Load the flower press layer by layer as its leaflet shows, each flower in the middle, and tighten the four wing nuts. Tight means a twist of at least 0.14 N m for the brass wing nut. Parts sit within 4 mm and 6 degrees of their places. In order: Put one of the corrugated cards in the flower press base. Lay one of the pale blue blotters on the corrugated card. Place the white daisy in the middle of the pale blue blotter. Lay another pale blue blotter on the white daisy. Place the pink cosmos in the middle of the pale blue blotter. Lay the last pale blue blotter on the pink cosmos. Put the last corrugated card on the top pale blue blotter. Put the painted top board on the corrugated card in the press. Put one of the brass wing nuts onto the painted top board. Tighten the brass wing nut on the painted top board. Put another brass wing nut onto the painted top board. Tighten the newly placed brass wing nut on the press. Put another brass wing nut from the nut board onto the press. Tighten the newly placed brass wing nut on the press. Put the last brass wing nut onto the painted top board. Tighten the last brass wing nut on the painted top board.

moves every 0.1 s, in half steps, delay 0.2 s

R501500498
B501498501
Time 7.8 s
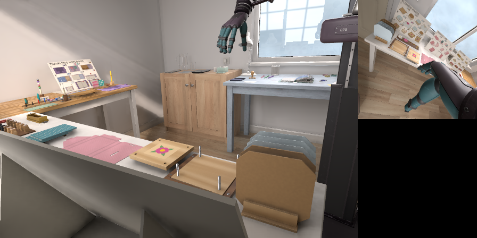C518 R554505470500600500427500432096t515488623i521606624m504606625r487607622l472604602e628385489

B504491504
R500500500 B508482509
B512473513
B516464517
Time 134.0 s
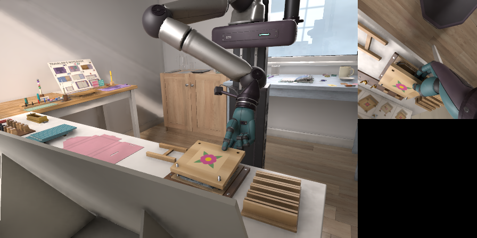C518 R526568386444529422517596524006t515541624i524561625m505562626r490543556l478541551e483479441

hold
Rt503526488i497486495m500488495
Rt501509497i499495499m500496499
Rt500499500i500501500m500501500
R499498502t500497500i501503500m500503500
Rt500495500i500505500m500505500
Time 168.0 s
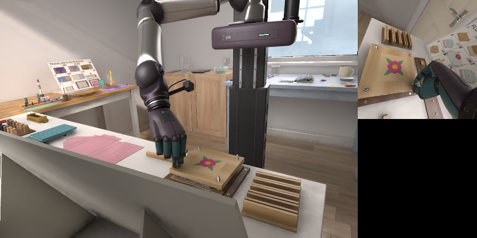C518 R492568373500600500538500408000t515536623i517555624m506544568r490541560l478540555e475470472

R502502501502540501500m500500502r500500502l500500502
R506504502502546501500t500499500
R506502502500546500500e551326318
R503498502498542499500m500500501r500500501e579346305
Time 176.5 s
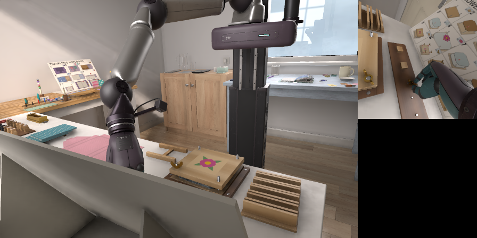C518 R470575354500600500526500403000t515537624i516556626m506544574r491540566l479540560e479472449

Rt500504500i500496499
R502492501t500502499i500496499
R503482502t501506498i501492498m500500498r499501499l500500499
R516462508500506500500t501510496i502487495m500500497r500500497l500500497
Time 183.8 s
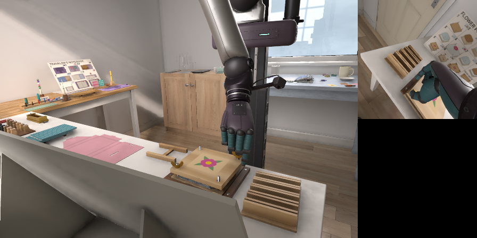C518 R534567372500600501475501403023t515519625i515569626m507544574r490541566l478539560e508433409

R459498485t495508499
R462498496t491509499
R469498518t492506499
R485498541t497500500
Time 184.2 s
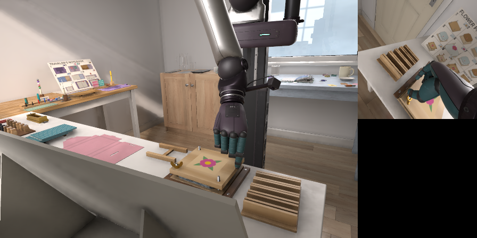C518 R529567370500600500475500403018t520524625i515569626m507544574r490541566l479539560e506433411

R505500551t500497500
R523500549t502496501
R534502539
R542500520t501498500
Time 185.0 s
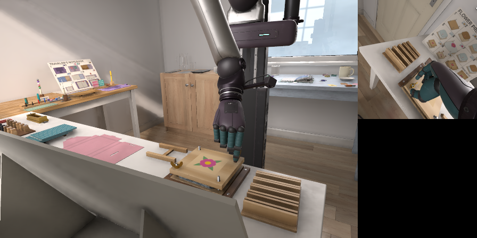C518 R532568378500600500475500403017t515524624i515569626m507544574r490541566l479539560e504434413

R492498461t503502500
R470498473t503505500
R456498483t502508500
R455498485t499510499
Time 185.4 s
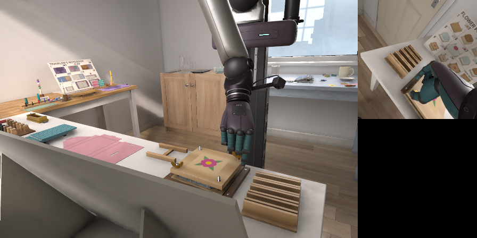C518 R534568373500600501476501403024t515518625i515569626m507544574r490541566l479539560e508434409

R461498484t496510499e482500517
R462498496t492510498
R467498517t492506498
R484498539t496500500
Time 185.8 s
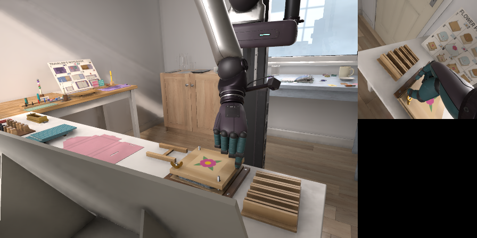C518 R529567370500600500475501403017t521524625i515569626m507544574r490541566l479539560e506433411

R505498551t499496501
R523500549t501495501
R535502538
R543502519
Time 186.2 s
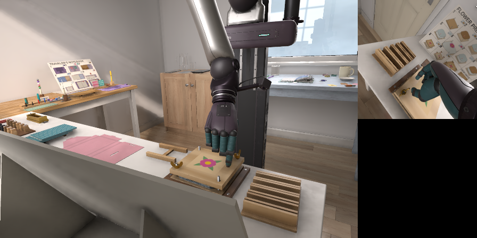C518 R525567374500600500475500403013t514528624i515569626m507544574r490541566l479539560e502433415

R545500501
R538498482
R525498469
R509498461
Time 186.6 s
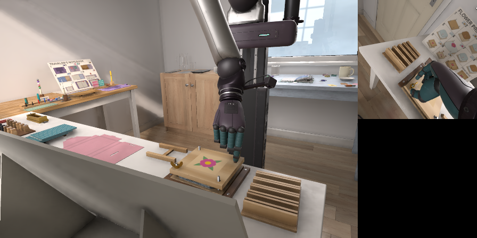C518 R532568378500600500475500403017t515525624i515569626m507544574r490541566l479539560e503435413

R490498460t503502500
R471498471t504505500
R456498483t503508499
R455498485t500511499
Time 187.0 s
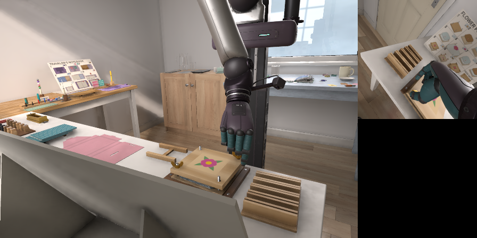C518 R534568373500600501476501403024t515517625i515569626m507544574r490541566l479539560e507434410

R461498484t496510498
R462498496t492509498e478502519
R469498518t492505499
R484498539t496500500
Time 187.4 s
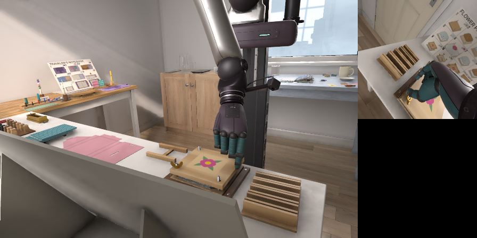C518 R529568370500600500475500403017t521525625i515569626m507544574r490541566l479539560e506433411

R501498549t499496501
R508498539
R507500522
hold
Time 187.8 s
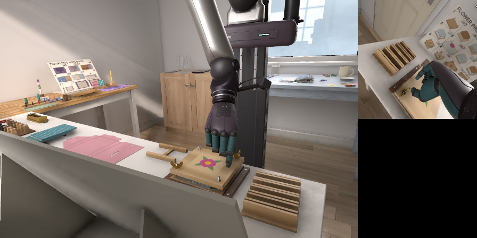C518 R525568374500600500475500403013t514528624i515569626m507544574r490541566l479539560e501434415

Rt500499500
hold
R501498503
hold
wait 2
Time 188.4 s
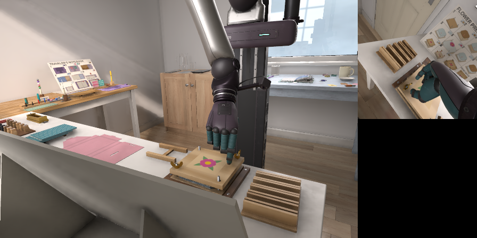C518 R526568377500600500475500403017t515525624i515569626m507544574r490541566l479539560e501434416

R514500512500498500500
R528500519
R542500516500496500500
R547500502
R540500483
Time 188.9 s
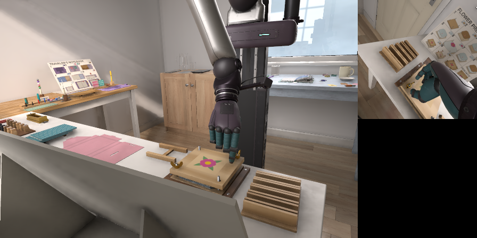C518 R529568378500600500476500403017t515525624i515569626m507544574r490541566l479539560e501434415

R528500468
R509498461t502500500
R492498461t503502500
R472498474t504504500
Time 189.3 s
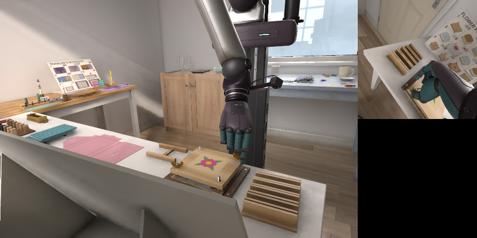C518 R535568376500600500477500403019t512522624i515569626m507544574r490541566l479539560e505435411

R457498486t503507500
R454498486t500509499
R459498482t496510499e482500517
R461500493
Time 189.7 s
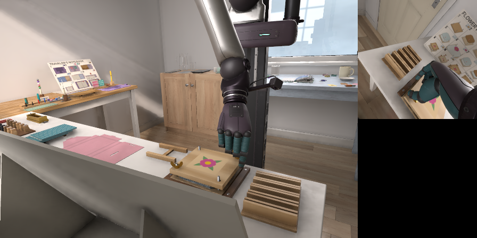C518 R532568372501600501477501403022t522520625i515569626m507544574r490541566l479539560e506434411

R464500515t491508498
R482500541t493502499
R502498552t498497500
R523498549t501495501
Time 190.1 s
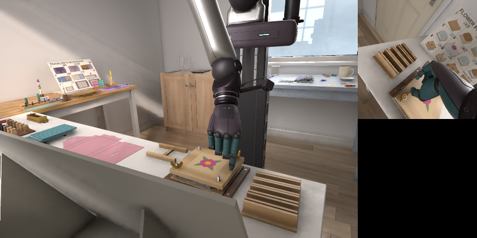C518 R526568371500600500477500403012t515529624i515569626m507544574r490541566l479539560e503434414

R535500538
R542500520
R544500503
R538500482
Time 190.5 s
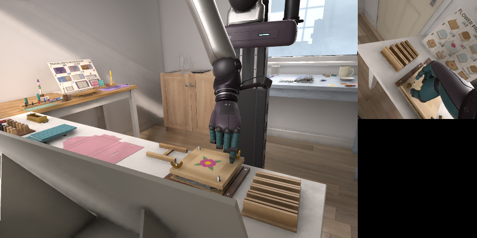C518 R530568379500600500477500403016t515525624i515569626m507544574r490541566l479539560e501435415

R528500468
R509498461
R492498461
R470498473t503504500
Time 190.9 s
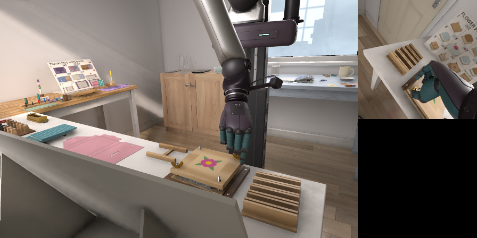C518 R535568376500600500477500403019t513522625i515569626m507544574r490541566l479539560e504435412

R458498484t502507499
R455498485t500509499
R459498482t496509498e482500517
R460498495t492509498
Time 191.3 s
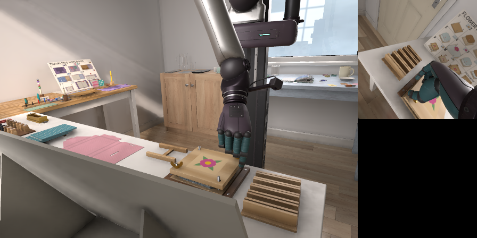C518 R532568371501600501477501403022t522520625i515569626m507544574r490541566l479539560e505434411

R466498516t491507498
R482500541t494502500
R502498552t499497501
R520500549t501496501
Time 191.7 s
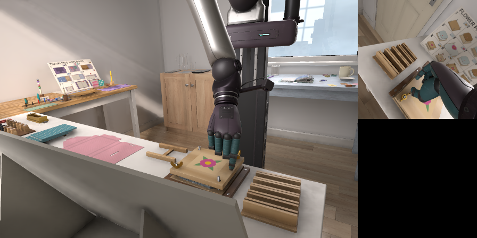C518 R526568371500600500477500403012t515529623i515569626m507544574r490541566l479539560e502434414

R535500538
R542500520
R545500501
R538500482t500499500
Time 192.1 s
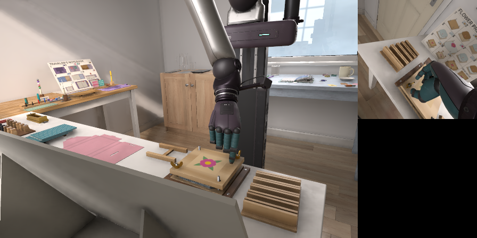C518 R529568378500600500477500403016t515525624i515569626m507544574r490541566l479539560e500435416

R527500470
R509498461
R492498461t503502501
R471498471t504504500
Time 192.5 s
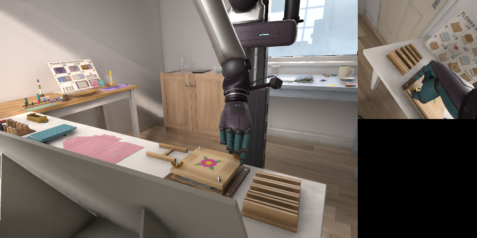C518 R535568375500600500477500403020t512521624i515569626m507544574r490541566l479539560e505435411

R458498484t503508500
R455498485t500511499
R459498482t496513498
R462500496t493511498e481502518
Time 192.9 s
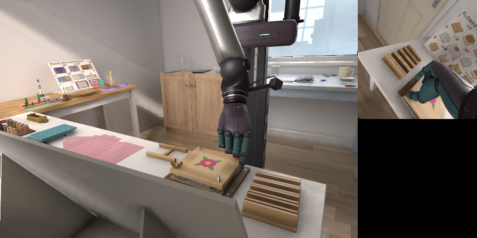C518 R532568372501600501477501403023t522518626i515569626m507544574r490541566l479539560e505435411

R464500515t491510498e470504528
R481500540t493503499e470506528
R500498548t497497500
R508498539t500494501
